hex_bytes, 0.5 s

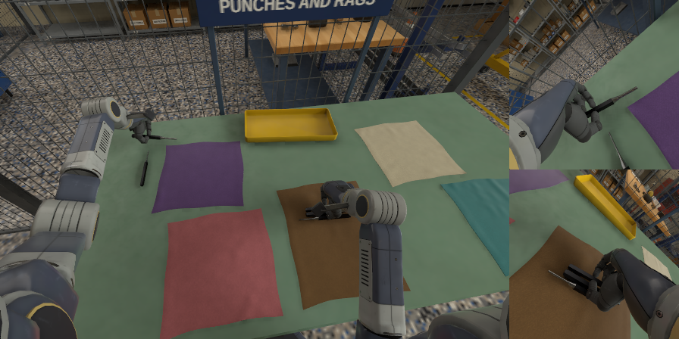R 209 591 316, 0 100 0, -11 0 99, 2, tips 18 35 107, 19 58 108, 7 45 65, -10 42 57, -22 41 52. L -383 576 589, 0 100 0, 6 0 -100, 2, tips 17 -34 107, 19 -57 108, 6 -44 64, -10 -42 57, -22 -41 52. Base. Head 0 52. Camera 1453, 0 79 61, 100 0 0

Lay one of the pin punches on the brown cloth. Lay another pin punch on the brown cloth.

800800800800800800ED47FB7A08257FB86181D800800800800800800800800800800800800800800800FFB800800800800800800800800800800800800800800800800800800800800
